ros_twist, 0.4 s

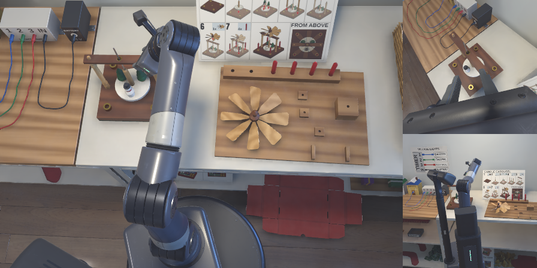R 491 -64 283, 43 45 -79, 74 -67 2, 41. Base. Camera -74 -130 1156, 34 -3 -94, -27 -96 -7

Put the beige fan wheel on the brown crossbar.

twist: {linear: {x: -0.138, y: -0.118, z: -0.019}, angular: {x: 0.01, y: -0.08, z: -0.69}}
gripper: {position: 0.041}
cmd_vel: {linear: {x: 0.000, y: 0.000}, angular: {z: 0.000}}
